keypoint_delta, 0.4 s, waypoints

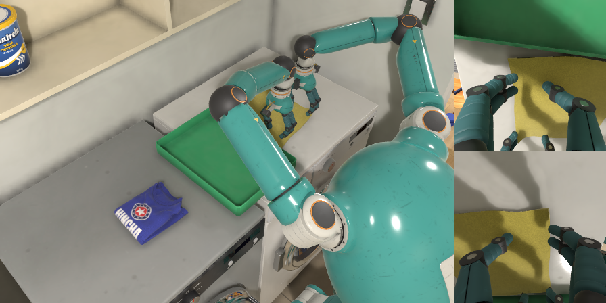R 245 962 1138, 5 100 1, 76 -3 -65, 57, tips 0 -37 146, 12 37 147, -12 37 147. L 153 958 1019, 0 100 -1, -76 1 65, 40, tips 0 29 145, 12 -28 147, -12 -28 147. Base. Camera 1003, -1 72 69, 100 1 0

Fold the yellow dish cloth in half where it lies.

R498501501496500500504499496t500500500i500500500m500500500 L496501504491500508514499491t500508500i500492500m500492500
